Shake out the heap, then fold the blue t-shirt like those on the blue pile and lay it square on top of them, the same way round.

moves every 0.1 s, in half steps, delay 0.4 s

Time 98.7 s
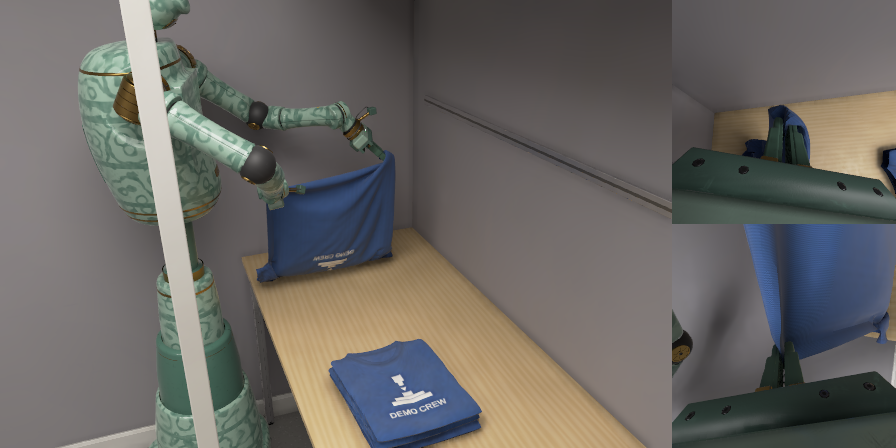C523 R440673717487540591521590463004e447614606 L533656743571570509499513401006e427623765

Re512518490 Le510530503
Re511518492 Le510530503
R498500499e511518492 Le511530501
Re511516492 Le511530501
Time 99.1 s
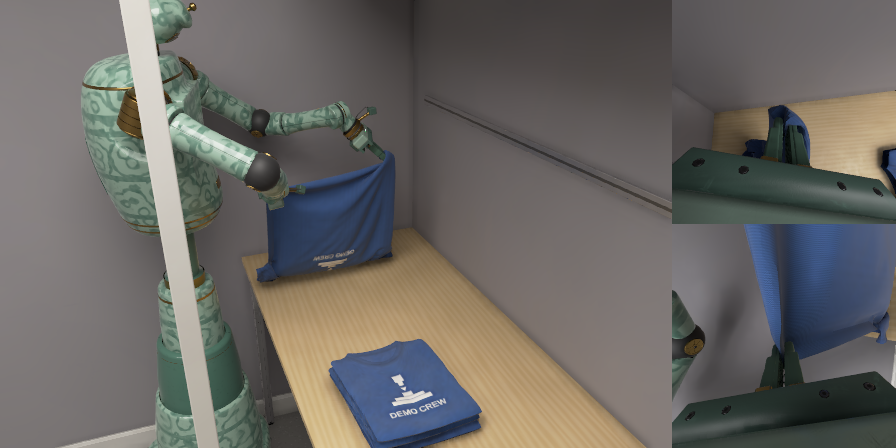C523 R440673717487540591521590463004e450618604 L533656743571570509499513401006e428630766

Re510516494 Le511530501
Re510516494 Le511528501
Re509516496 L500500500e512526499
Re509512496 Le512524499
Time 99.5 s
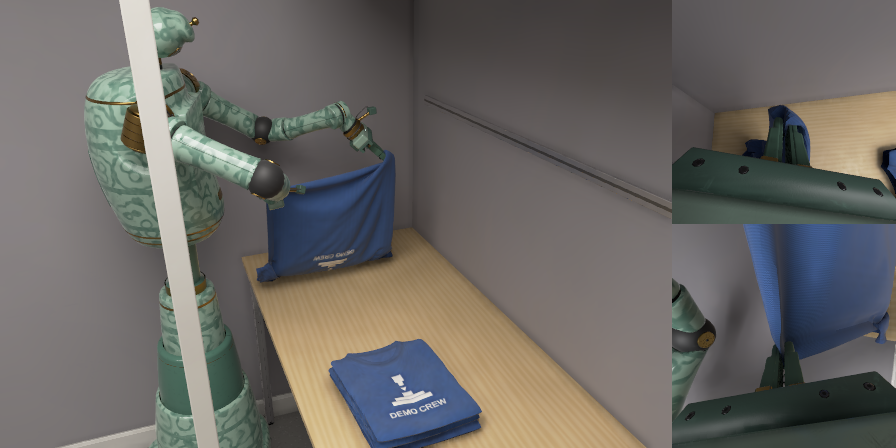C523 R440673717487540591521591463004e452622602 L533656743571570509499513401006e430637766

R500500500e508510497 Le509518500
Re505508498 Le507514499
L498500499
R498502499e503504499 Le504508500
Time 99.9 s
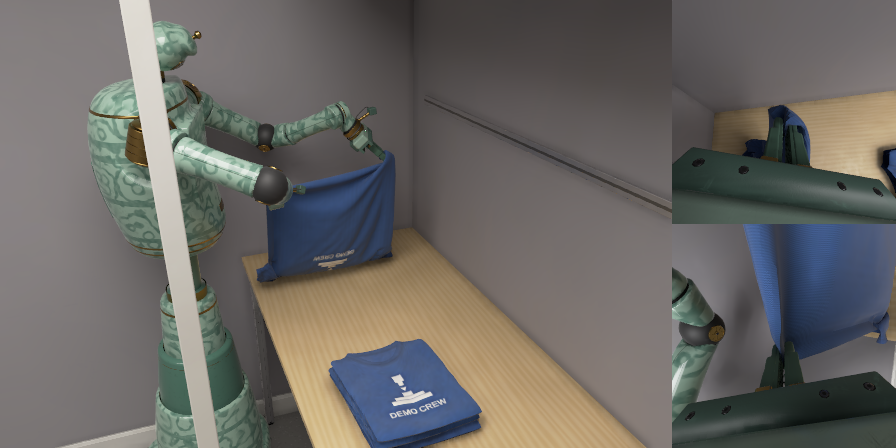C523 R440673717487540591521591463004e454625601 L533656743571570509499513401006e432643766

hold
hold
hold
hold
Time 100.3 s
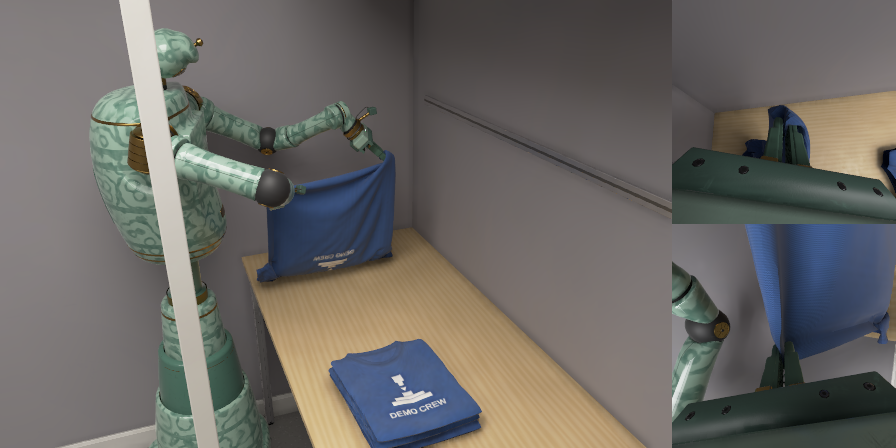C523 R440673717487540591521591463004e455626600 L533656743571570509499513401006e433645766

R497500501
hold
hold
hold
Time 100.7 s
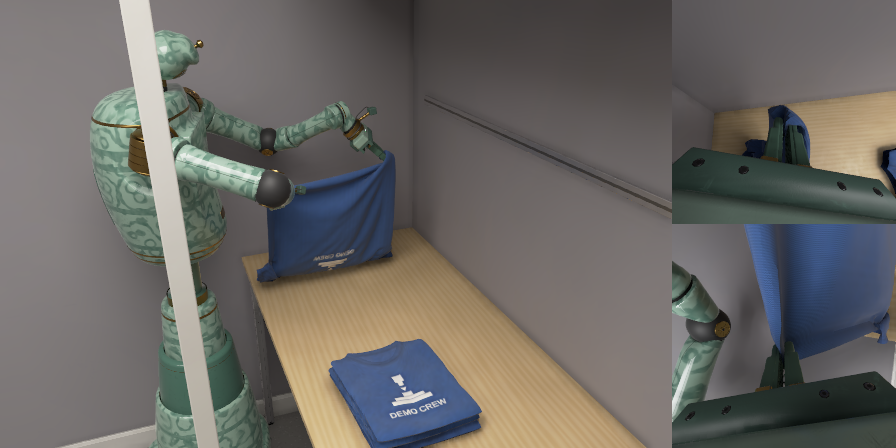C523 R440673717487540591521591463004e455626600 L533656743571570509499513401006e434645766

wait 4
R503512490 L503512490
R505528478 L507526477
R509544464 L510544462502500501500
R512554454 L512554454
R514560451 L515560449
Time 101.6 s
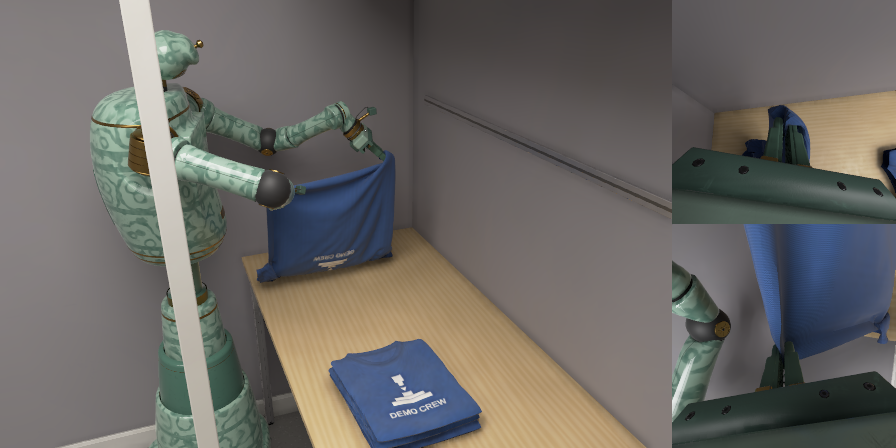C523 R440673717487540591521591463004e455626600 L533656743571570509499513401006e434645766

R514560451498500499500 L515560449501500498500
R516560452494502499500 L512560450502504496500
R516560452490502497500 L513560448504508497500
R514560451482500495500 L515558449506512496500
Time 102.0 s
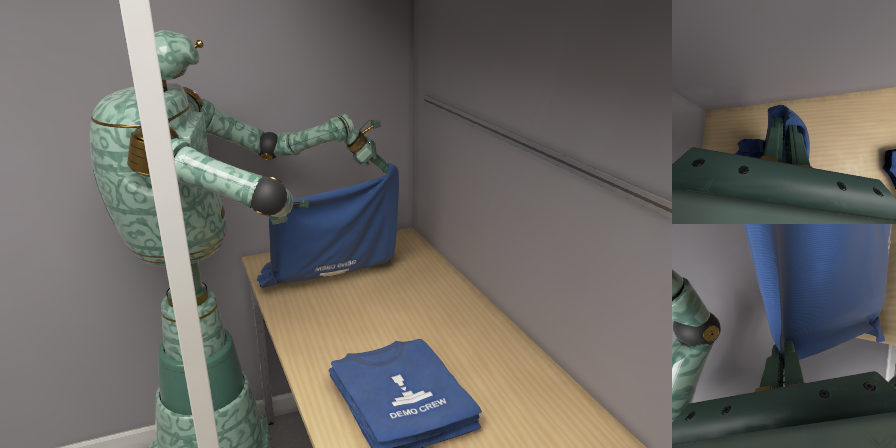C523 R443683709487540591521591463004e453629596 L536667735570571510499514401006e435647761

R515560449479500494500 L516556447509518496500
R517560448477500493500 L516558447510520494500
R515558449476500494500 L515554449510520494500
R512546459479500494500 L510544458506518496500
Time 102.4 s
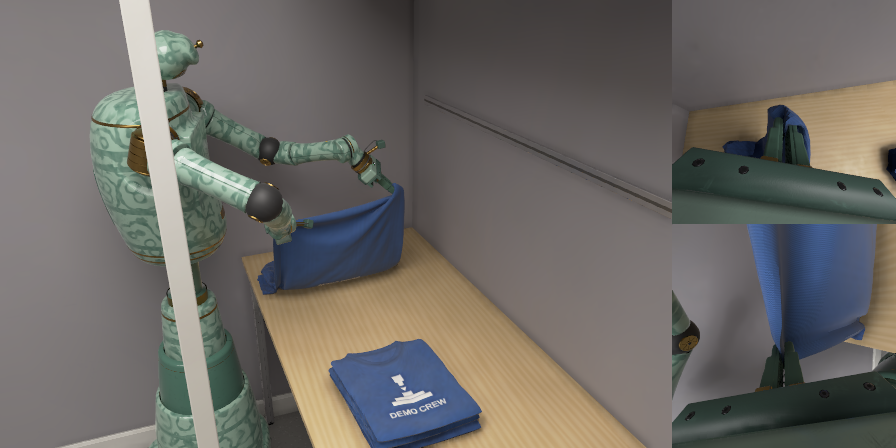C523 R446698698488546588523587457004e451630591 L540681722572569508495517402006e436650751

R508532471485502495500 L506532470505512498500
R504516484492502498500 L504516484504506497500
R501504494496500500500
hold
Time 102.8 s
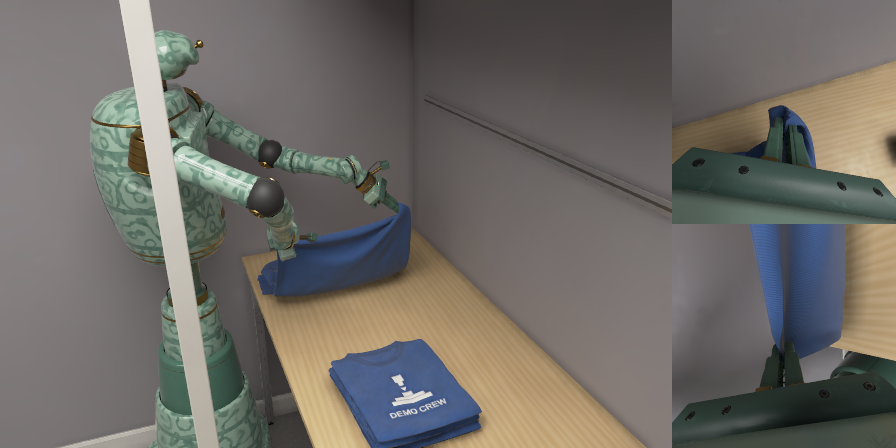C523 R450710687491560579526578444004e452628591 L543693712575567502482524405006e438649743

hold
hold
hold
hold
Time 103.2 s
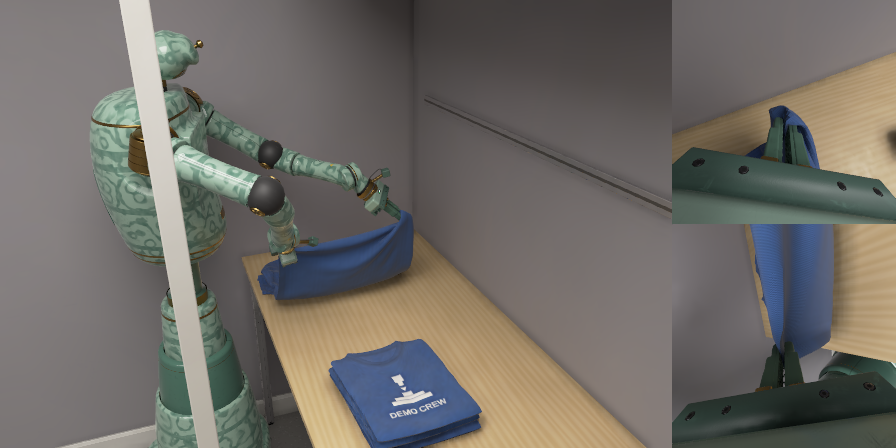C523 R450712685492563577527576440004e452627592 L544695710575566502479526406006e438649740

hold
hold
hold
hold
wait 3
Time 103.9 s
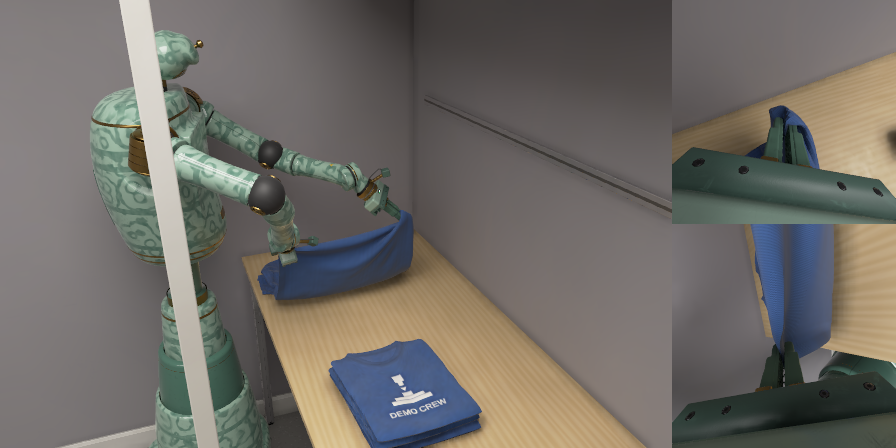C523 R450712685492563577527576440004e452627592 L544695710575566502479526406006e438649741

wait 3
Re501506494 Le504508509
Re502508492 Le504516513
R500498500e504506493 L500498500e503522513
Re505504494 L500494500e504524511
Re506506492 Le504530511
Re506506492 Le505534512
Le505536512
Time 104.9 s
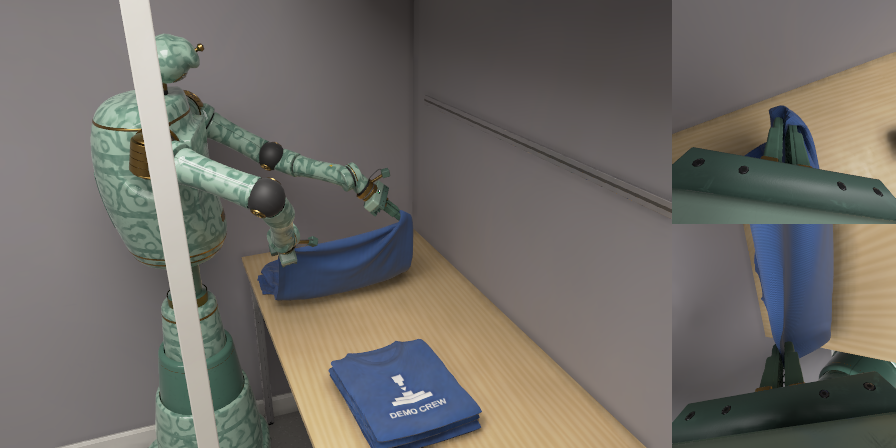C523 R450712685492563577527576440004e453628590 L544695710575566502479526406006e439652742

Le508538511
Re508508493 Le508538511
Re505512489 Le509536509
Re505510491 Le508536506
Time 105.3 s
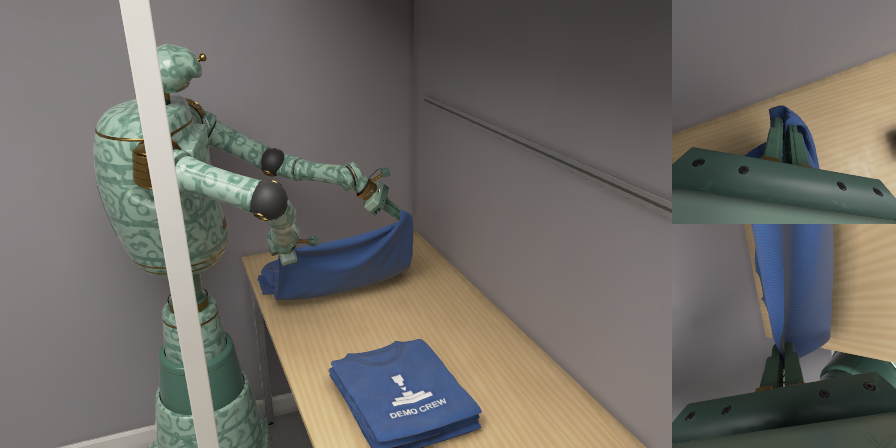C523 R450712685492563577527576440004e454629589 L543695710575566502479526406006e439657744

Re505508494 Le509534505
Re505506494 Le509532505
Re504506496 L500500500e509530505
Re504504497 Le509526505
